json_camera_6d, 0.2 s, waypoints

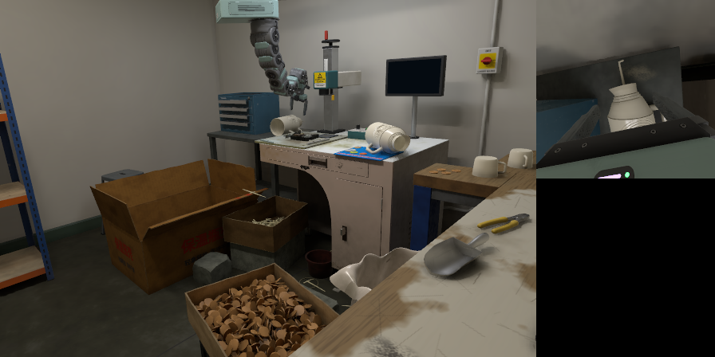R 226 -513 2762, -4 79 62, 77 42 -48, 110. Base. Camera 1154, -5 -96 -27
{"arm": {"position": [0.226, -0.513, 2.762], "rotation": [0.638, -0.456, 0.621, 0.770, 0.417, -0.484], "gripper": 0.110}, "base": [0.000, 0.000, 0.000]}

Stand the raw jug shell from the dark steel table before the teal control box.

{"arm": {"position": [0.225, -0.496, 2.775], "rotation": [0.637, -0.457, 0.621, 0.770, 0.417, -0.483], "gripper": 0.110}, "base": [0.000, 0.000, 0.000]}
